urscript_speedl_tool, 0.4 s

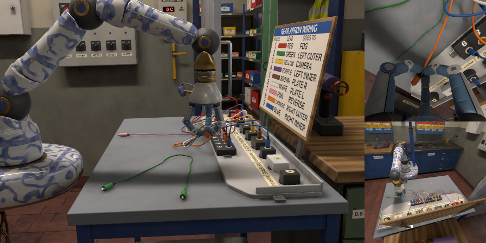R 58 251 920, -1 100 0, 97 1 26, 5, tips 0 -14 132, 3 2 132, -11 7 131. Base. Camera 1203, -1 22 97, 100 3 0

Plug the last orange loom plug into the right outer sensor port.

speedl(in_tool([0.001, 0.000, 0.000, 0.00, 0.00, 0.00]), a=5)
rq_move(255)
set_thumb([0.000, 0.000, 0.000])
set_index([0.000, 0.000, 0.000])
set_middle([0.000, 0.000, 0.000])
set_base([-0.001, -0.024, 0.000])
